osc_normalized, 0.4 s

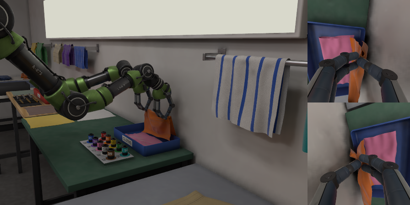R 763 -164 148, 20 -3 -98, -97 12 -21, 0, tips 0 -4 142, 12 9 145, -12 12 144. L 763 20 148, 21 0 -98, 98 0 21, 0, tips 0 5 143, 12 -8 145, -12 -7 145. Base. Camera 27 -1212 487, 53 82 -21, 84 -54 0

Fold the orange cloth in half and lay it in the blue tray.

[-0.105, -0.001, -0.050, 0.005, 0.046, -0.003, 1.00, 0.000, 0.000, 0.000, 0.000, 0.000, 0.000, 0.000, 0.000, 0.000, -0.107, 0.001, -0.051, -0.003, 0.043, 0.000, 1.00, 0.000, 0.000, 0.000, 0.000, 0.000, 0.000, 0.000, 0.000, 0.000, 0.000, 0.000, 0.000]
